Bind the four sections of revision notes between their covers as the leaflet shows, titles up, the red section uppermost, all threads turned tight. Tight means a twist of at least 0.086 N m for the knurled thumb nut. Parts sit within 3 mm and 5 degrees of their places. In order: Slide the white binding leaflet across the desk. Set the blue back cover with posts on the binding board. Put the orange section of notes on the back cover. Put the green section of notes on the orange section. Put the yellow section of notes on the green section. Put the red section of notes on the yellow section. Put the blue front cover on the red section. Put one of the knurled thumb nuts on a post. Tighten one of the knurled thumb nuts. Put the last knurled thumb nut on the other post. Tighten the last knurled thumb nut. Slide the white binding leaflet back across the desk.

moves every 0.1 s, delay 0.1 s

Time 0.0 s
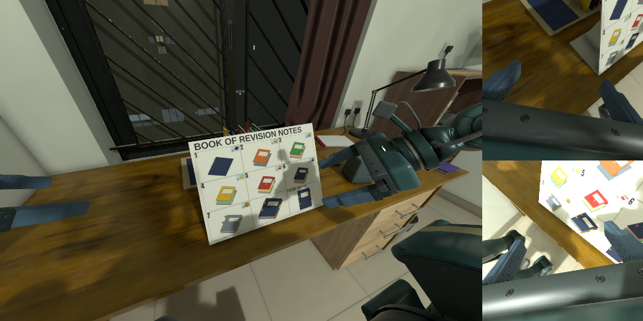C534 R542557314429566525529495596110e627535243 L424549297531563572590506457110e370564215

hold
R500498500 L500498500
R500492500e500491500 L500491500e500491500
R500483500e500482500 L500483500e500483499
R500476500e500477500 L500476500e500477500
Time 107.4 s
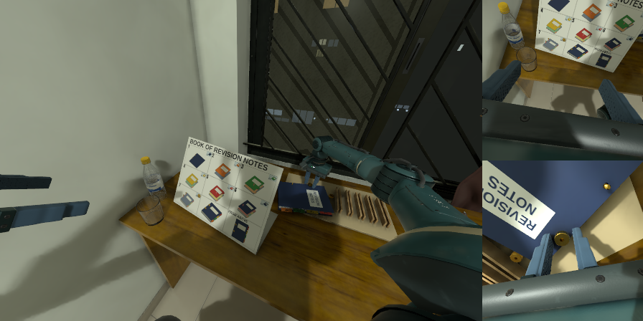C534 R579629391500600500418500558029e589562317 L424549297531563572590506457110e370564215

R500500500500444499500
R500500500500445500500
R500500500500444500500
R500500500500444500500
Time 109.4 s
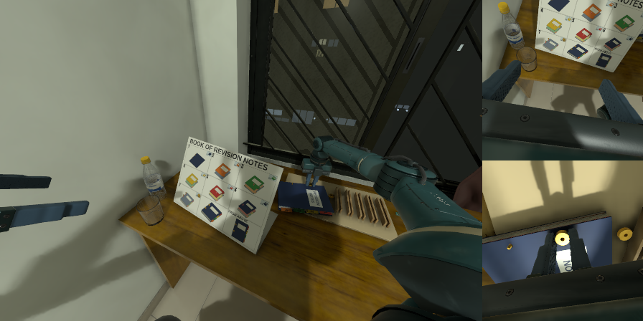C534 R579629391500600500599500486019e589560318 L424549297531563572590506457110e370564215

R500500500500508500500
R500500500500519500500
R500500500500534500500
R500500500500547500500e500498501
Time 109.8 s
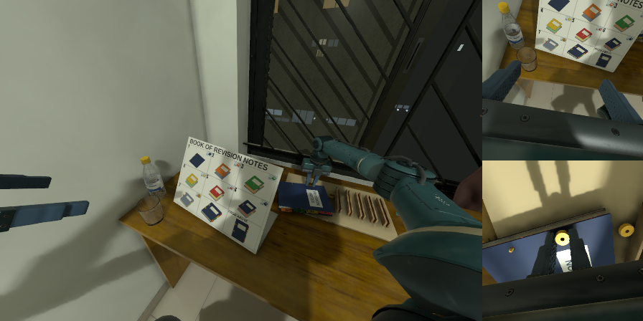C534 R579629391500600500595500468019e589560318 L424549297531563572590506457110e370564215

R500500500500554500500
R500500500500556500500
R500500500500556500500
R500500500500555501500
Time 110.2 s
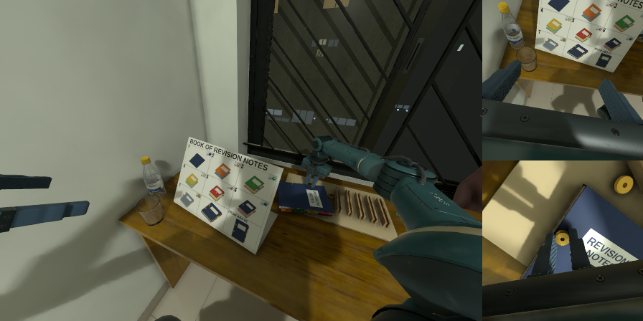C534 R579629391500600500543500410019e589560318 L424549297531563572590506457110e370564215

R500500500500555501500
R500500500500555501500e501498499
R500500500500555500500
R500500500500555500500
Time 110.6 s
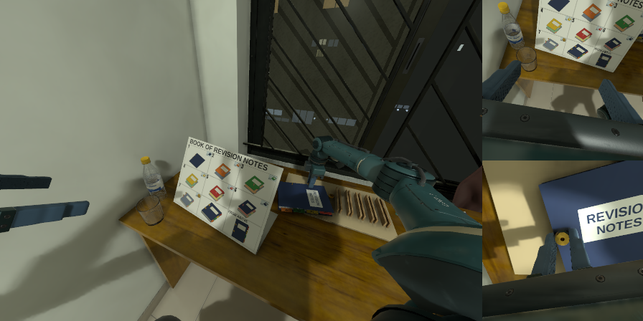C534 R579629391500600500464500407019e589560318 L424549297531563572590506457110e370564215

R500500500500556501500
R500500500500556501500
R500500500500555501500
R500500500500555501500e501498499
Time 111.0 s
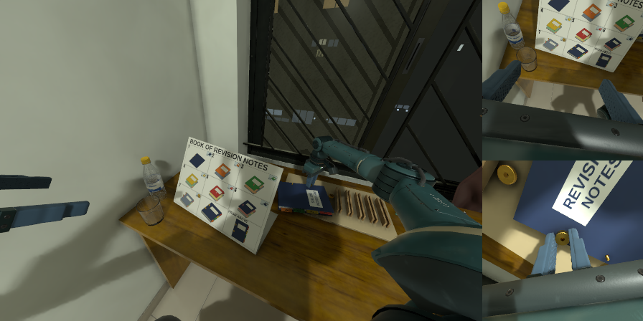C534 R579629391500600500407501462019e589561317 L424549297531563572590506457110e370564215

R500499500500556501500
R500499500500556501500
R500499500500555501500
R500499500500555501500
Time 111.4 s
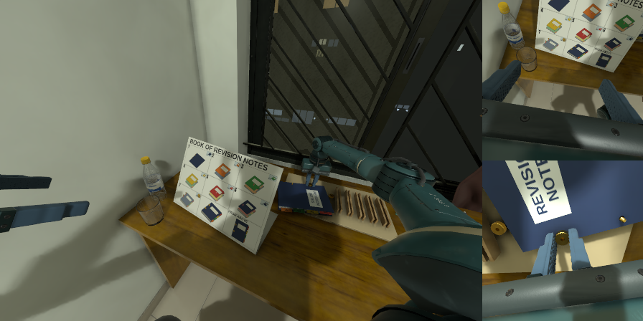C534 R579629391501600500409500542019e589561317 L424549297531563572590506457110e370564215

R500499500500556501500
R500499500500556501500
R500499500500556501500e501498499
R500499500501555501500
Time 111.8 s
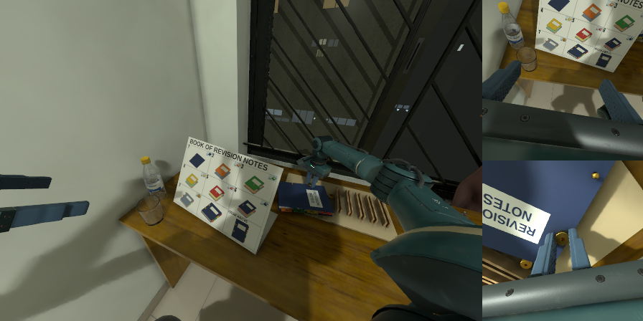C534 R579629391500600500468500595019e589562317 L424549297531563572590506457110e370564215

R500499500501555500500
R500499500500556500500
R500499500500555500500
R500499500500553500500
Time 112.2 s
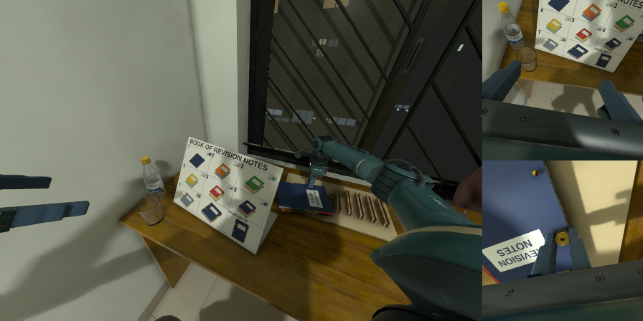C534 R579629391500600500548500588019e589563317 L424549297531563572590506457110e370564215

R500499500500541501500e501498500
R500499500500527501500
R500499500500513500500
hold
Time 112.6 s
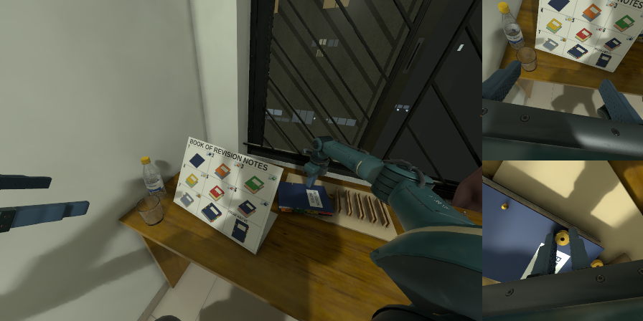C534 R579629391500600500585500552019e589562317 L424549297531563572590506457110e370564215

R500499500500501500500
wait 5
R499498500
hold
hold
R500499500500492500510
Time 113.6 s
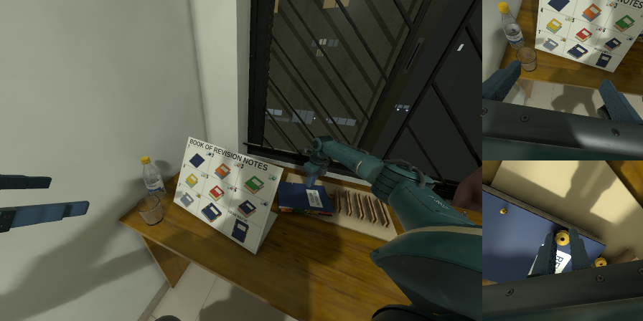C534 R579629391500600500586500551019e589562317 L424549297531563572590506457110e370564215

R500499500500481500500
R500499500500465500500
R500500500500452500500
R500500499500446499500
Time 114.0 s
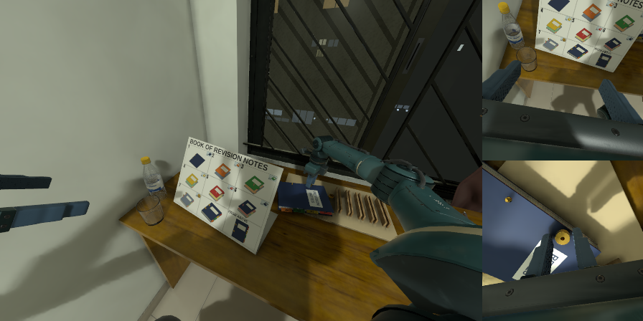C534 R579628391500600500562500579029e589562317 L424549297531563572590506457110e370564215

R500500499500445499500
R501500500500445499500e500497501
R501501500500444500500
R500500500500444500500
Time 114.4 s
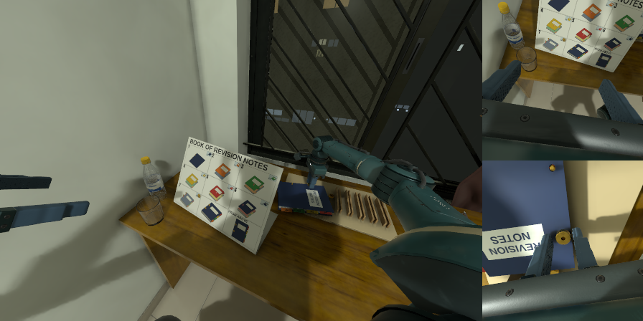C534 R579629391500600500485500599029e589562317 L424550297531563572590506457110e370564215

R500500500500445500500
R500500500500445499500
R500500500500445499500
R500500500500444500500e500496502
